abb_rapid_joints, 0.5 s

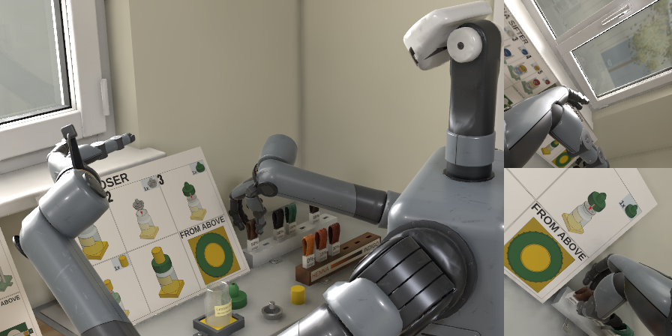R joints 17 48 -7 97 23 -79 31, 603 -470 94, -6 -17 -98, 94 -34 0, 31, tips 17 23 124, 26 71 125, 6 71 125, -13 40 67. L joints 41 35 -8 90 -87 50 -113, 627 45 438, -4 -99 12, -97 7 25, 96, tips 17 13 122, 29 -106 123, 6 -107 125, -18 -107 121. Torso joints 582. Camera -140 1105 839, 40 -86 -33, -91 -41 -3
T_ROB_R: MoveAbsJ [16.6,48.0,-6.9,97.4,22.6,-79.1,30.8], vmax, fine, tool0;
T_ROB_R: g_MoveTo 31.4;
T_ROB_R: Set_thumb [17.1,22.8,123.6];
T_ROB_R: Set_index [25.7,70.7,124.7];
T_ROB_R: Set_middle [5.6,70.8,124.5];
T_ROB_R: Set_ring [-13.1,40.0,66.5];
T_ROB_L: MoveAbsJ [40.9,35.2,-7.5,90.4,-86.7,49.5,-112.9], vmax, fine, tool0;
T_ROB_L: g_MoveTo 96.0;
T_ROB_L: Set_thumb [16.8,12.6,122.0];
T_ROB_L: Set_index [29.1,-105.9,123.5];
T_ROB_L: Set_middle [5.6,-106.9,124.6];
T_ROB_L: Set_ring [-18.0,-107.0,121.0];
Set_torso [582.4];

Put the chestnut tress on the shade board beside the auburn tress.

T_ROB_R: MoveAbsJ [16.4,48.0,-6.9,97.4,22.6,-78.9,30.7], vmax, fine, tool0;
T_ROB_R: g_MoveTo 23.0;
T_ROB_R: Set_thumb [17.1,27.8,123.6];
T_ROB_R: Set_index [25.7,65.7,124.7];
T_ROB_R: Set_middle [5.6,65.8,124.5];
T_ROB_R: Set_ring [-13.2,40.1,66.4];
